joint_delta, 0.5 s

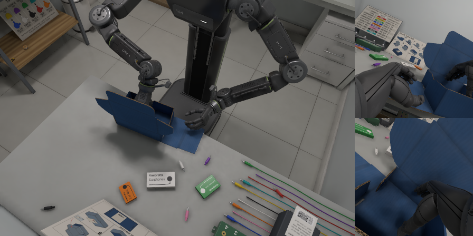R joints 71 20 -93 97 35 -73 79, 527 17 874, -1 -1 -100, 99 14 -1, 81, tips 12 -10 103, 18 89 104, 4 90 105, -11 91 102, -23 86 87. L joints 8 60 -61 111 101 39 15, 441 173 846, 52 -79 -31, -85 -48 -22, 37, tips 13 -15 104, 17 -64 106, 3 -64 105, -10 -64 102, -23 -66 91. Torso joints 736. Base. Camera 921 375 1740, -44 -23 -86, -51 86 3

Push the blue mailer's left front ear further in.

R452427454423441530554500t500500501i500500500m500500500r500500500l500501499 L500501500502501500499500t500500500i500500500m500500500r500500500l500500500 B500500500
